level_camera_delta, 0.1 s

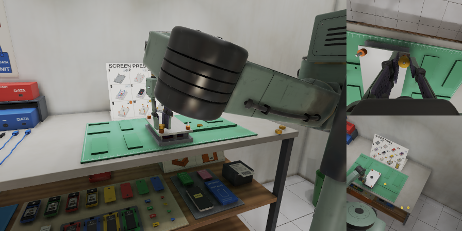R -36 200 593, 0 100 0, -86 0 -51, 23. Base. Camera 284, 0 28 96, 100 -1 0

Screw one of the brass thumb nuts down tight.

R501500501500553500489 B500500500
